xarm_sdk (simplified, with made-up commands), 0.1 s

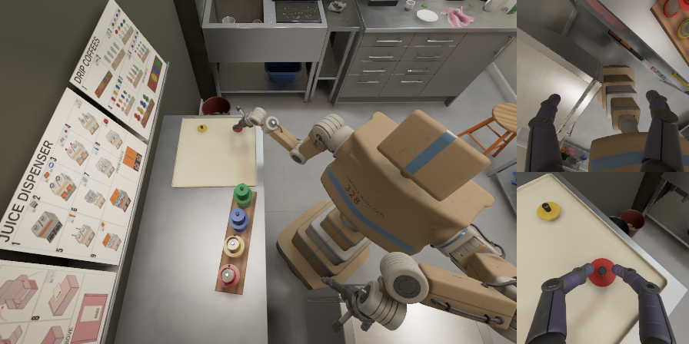R 118 -764 57, 10 -63 -77, -99 -15 0, 26, tips 0 -22 146, 0 21 147. L 383 142 359, 0 0 -100, 0 -100 0, 126, tips 0 75 146, 0 -74 147. Base. Camera 567 -12 1134, -29 -36 -89, -79 62 0
right.set_servo_cartesian([118.3, -763.9, 56.9, -179.8, -39.9, -81.5])
right.set_gripper_position(176)
right.move_thumb(0.0, -21.6, 146.3)
right.move_index(0.0, 21.1, 146.9)
left.set_servo_cartesian([383.3, 142.4, 358.6, -179.9, 0.2, 0.0])
left.set_gripper_position(850)
left.move_thumb(0.0, 74.6, 146.0)
left.move_index(0.0, -74.0, 146.6)
base.move(0.0, 0.0, 0.0)

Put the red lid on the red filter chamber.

right.set_servo_cartesian([118.0, -764.6, 53.1, -179.8, -39.9, -81.5])
right.set_gripper_position(175)
right.move_thumb(0.0, -21.0, 146.3)
right.move_index(0.0, 20.9, 147.1)
left.set_servo_cartesian([383.2, 142.5, 358.5, -180.0, 0.2, 0.0])
base.move(0.0, 0.1, 0.0)
